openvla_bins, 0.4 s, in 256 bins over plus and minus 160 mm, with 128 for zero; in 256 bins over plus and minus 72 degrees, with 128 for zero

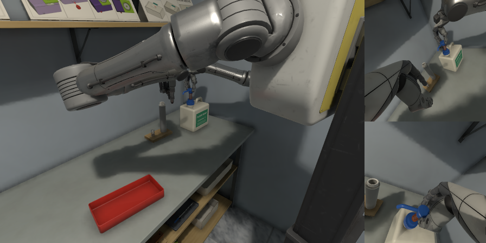R 52 -202 1216, -1 89 46, -50 -40 76, 31, tips 15 28 134, 26 75 135, 7 75 135, -11 43 68. L -53 -109 917, 10 88 47, 31 42 -85, 20, tips 14 -25 134, 16 -76 136, 6 -47 80, -11 -43 71. Base. Camera 629, 0 -90 -44

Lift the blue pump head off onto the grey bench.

128 113 121 128 128 128 39 128 128 128 128 127 128 128 127 128 128 129 124 128 128 128 128 128 128 51 128 128 128 128 128 128 128 128 128 128 128 128 128 128 128
